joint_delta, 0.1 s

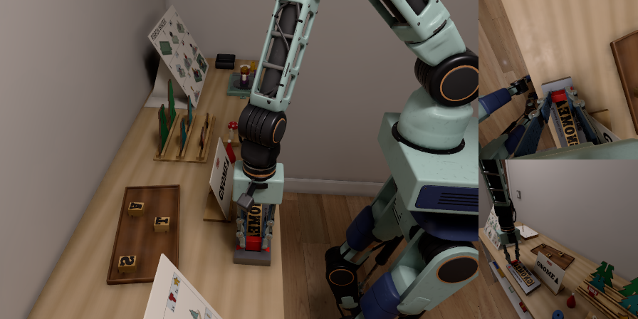R joints -1 41 26 123 -43 26 -29, 394 158 861, 0 -1 -100, 100 0 0, 33. Torso joints 418. Base. Camera 406 771 1489, 4 -82 -57, -100 -6 3

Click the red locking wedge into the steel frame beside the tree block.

R491509489498492491507467 B500500500
